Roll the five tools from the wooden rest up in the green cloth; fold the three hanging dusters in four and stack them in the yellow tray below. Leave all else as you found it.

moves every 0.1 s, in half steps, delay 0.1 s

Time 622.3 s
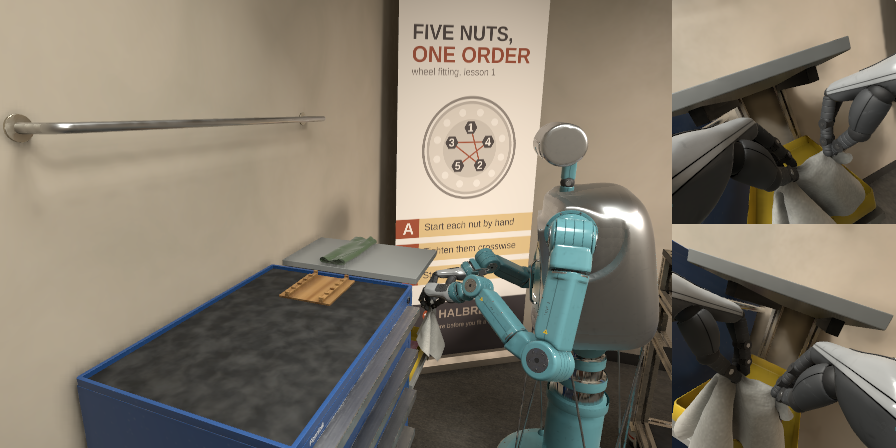C514 R586654604456586473414468539000t511548622i521547624m504557627e690649635 L578654588491586550587531461000t517460625i522446626m504448626e627645489

R528492483497500493500e503500497 L528492483497500493500
R522492486499500492500e501500497 L524492485498500495500
R519492489498500495500 L518494487498500495500
R516494491498500496500 L516494491
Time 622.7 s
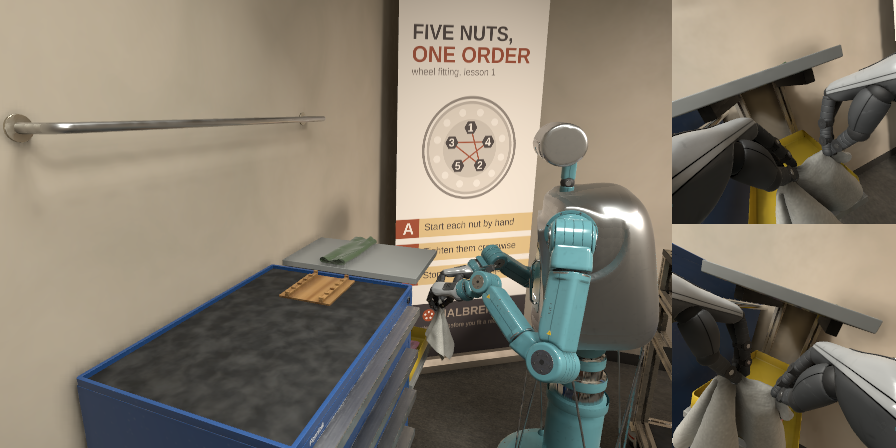C514 R591652601461587472412473540000t511548622i521547624m504557627e691649634 L584652585496587549588526461000t517460625i522446626m504448626e629645487

R510496493498500496500 L511496495498500496500
R506498495 L507498497
hold
hold
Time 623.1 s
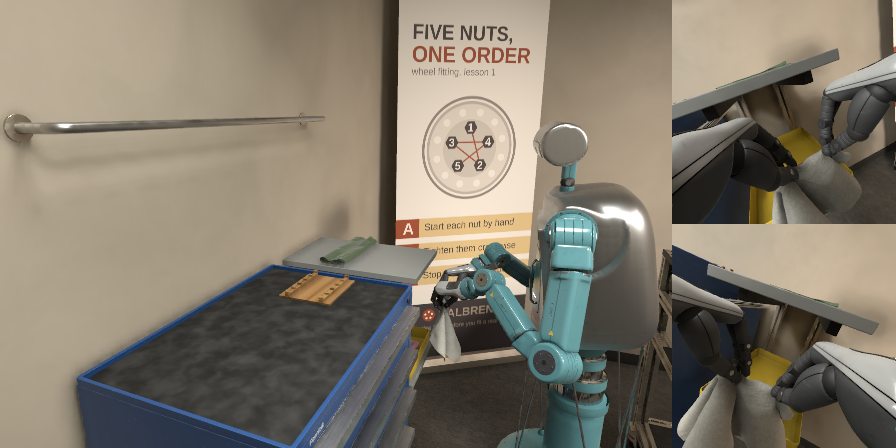C514 R593651599462588471412476540000t511548622i521547624m504557627e692649633 L586651583498588548589524460000t517460625i522446626m504448626e629645486

hold
hold
hold
hold
